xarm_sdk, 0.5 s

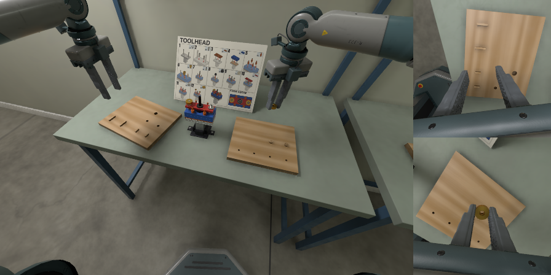R 644 -233 1006, 0 0 -100, 26 -97 0, 25. L 655 372 1047, 0 0 -100, 97 -24 0, 52. Base. Head 2 49. Camera 134 3 1400, 65 2 -76, 3 -100 0
right.set_servo_cartesian([643.7, -233.5, 1006.1, -179.9, 0.0, 15.2])
right.set_gripper_position(166)
left.set_servo_cartesian([655.2, 372.0, 1047.0, -179.9, 0.1, 76.1])
left.set_gripper_position(347)
base.move(0.0, 0.0, 0.0)
head.move(1.9, 49.0)

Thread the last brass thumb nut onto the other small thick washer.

right.set_servo_cartesian([638.6, -94.3, 1034.3, -180.1, 0.4, 25.6])
right.set_gripper_position(0)
left.set_servo_cartesian([655.6, 372.8, 1046.5, -179.9, 0.2, 76.1])
